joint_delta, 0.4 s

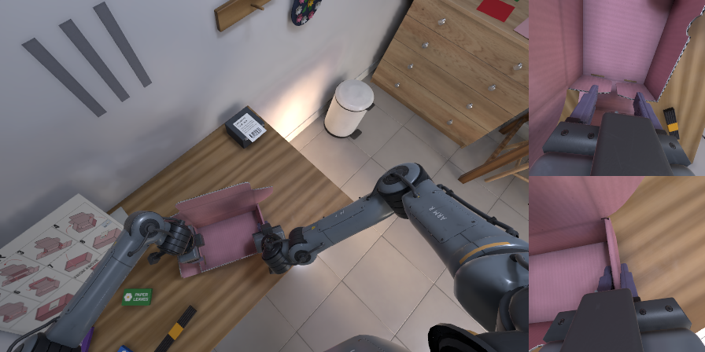R joints 43 25 -117 94 7 -69 111, 356 -78 38, 57 -3 -82, -7 -100 -1, 16. L joints 32 30 -62 89 -79 -46 37, 368 155 83, -2 0 -100, -100 7 2, 65. Torso joints 581. Base. Camera 212 -22 928, 34 -14 -93, -38 -93 0

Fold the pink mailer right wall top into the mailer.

R494496507480495506496484 L495501497497510500493501 T499 B500500500
